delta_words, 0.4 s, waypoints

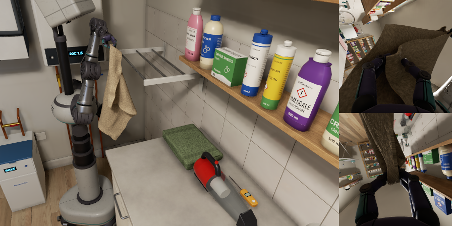R -236 314 1078, 55 36 -75, 83 -15 54, 1, tips 0 -14 95, 8 -3 95, -8 1 97. L -219 699 1108, 34 -61 -71, -48 -76 43, 15, tips 0 15 96, 8 -11 97, -8 -11 97. Camera 843, 3 51 86, 100 -6 0

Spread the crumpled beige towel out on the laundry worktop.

R right 0 close 1t500519490i500488493m500484490 L right 0 close 15t500491500i500508500m500508500
